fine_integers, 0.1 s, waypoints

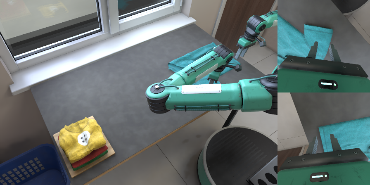R 439 -153 58, 0 10 -100, -1 100 10, 40. L 375 144 58, 5 -9 -99, -50 86 -11, 36. Base. Camera -70 910 921, 53 -36 -77, -55 -84 2
43930,-15256,5777,104,-31352,-1534,4034,37543,14427,5824,-8024,30034,-1598,3602,0,0,0

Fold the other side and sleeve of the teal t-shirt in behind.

43077,-14955,5600,110,-31282,-1436,4034,36663,14187,5654,-8037,30062,-1478,3602,-18,-70,-7
